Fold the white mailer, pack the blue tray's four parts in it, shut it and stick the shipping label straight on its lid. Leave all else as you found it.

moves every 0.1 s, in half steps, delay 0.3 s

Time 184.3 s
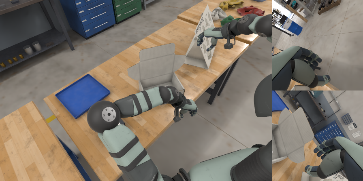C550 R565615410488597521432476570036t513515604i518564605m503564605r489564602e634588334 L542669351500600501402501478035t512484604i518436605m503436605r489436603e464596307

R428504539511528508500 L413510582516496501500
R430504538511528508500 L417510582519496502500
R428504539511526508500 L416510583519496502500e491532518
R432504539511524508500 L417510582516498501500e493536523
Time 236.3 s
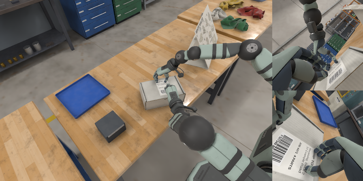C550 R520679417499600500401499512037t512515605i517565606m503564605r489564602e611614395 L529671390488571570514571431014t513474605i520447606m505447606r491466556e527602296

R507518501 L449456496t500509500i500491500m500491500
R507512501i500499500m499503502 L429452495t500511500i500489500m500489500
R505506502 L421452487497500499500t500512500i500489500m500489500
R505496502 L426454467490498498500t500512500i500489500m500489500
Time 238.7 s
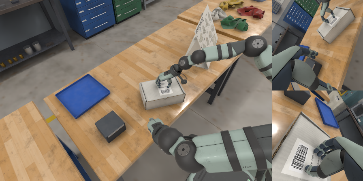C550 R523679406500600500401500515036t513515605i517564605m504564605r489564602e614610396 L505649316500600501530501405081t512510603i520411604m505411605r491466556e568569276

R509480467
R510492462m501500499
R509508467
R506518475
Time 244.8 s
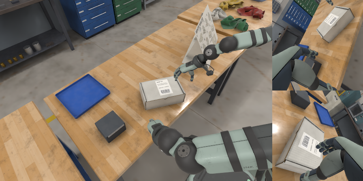C550 R552660402500600500402500518073t512497605i518583606m503582605r489582603e644596399 L506649316500600500530500405081t512510603i520411604m505411605r491466556e568569276

R607464519e594532497
R592468516e575540499
R573476514499502498500e553542503
R544486508e526526503
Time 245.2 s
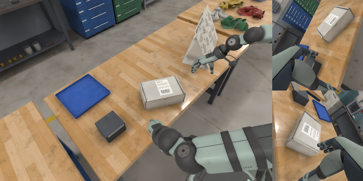C550 R576652407500600500402500520080t512490603i518588605m503590605r489590603e669599399 L506649316500600500530500405081t512510603i520411604m505411605r491466556e568569276

hold
R499496498502500499500
R498498496
hold
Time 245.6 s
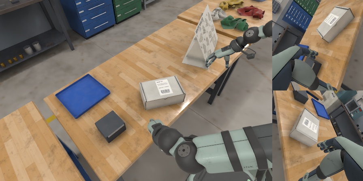C550 R592647410500600499402500521080t512490603i518587605m503590605r489591603e682607399 L506649316500600500530500405081t512510603i520411604m505411605r491466556e568570276

hold
hold
hold
hold
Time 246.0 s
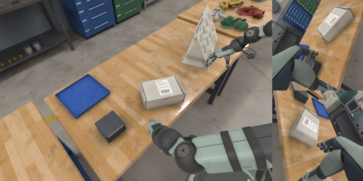C550 R592647410500600500402500521080t512490603i518587605m503590605r489591603e682607399 L505649316500600500530500405081t512510603i520411604m505411605r491466556e568569276

hold
hold
hold
hold
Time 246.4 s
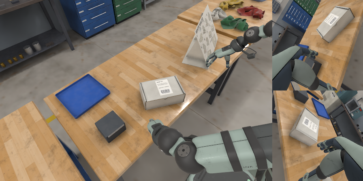C550 R592647410500600500402500521080t512490603i518587605m503590605r489591603e682607399 L506649316500600500530500405081t512510603i520411604m505411605r491466556e568569276

hold
hold
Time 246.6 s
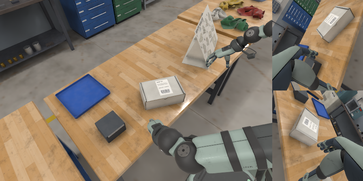C550 R592647410500600500402500521080t512490603i518587605m503590605r489591603e682607399 L506649316500600500530500405081t512510603i520411604m505411605r491466556e568569276

hold
hold
hold
hold
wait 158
done
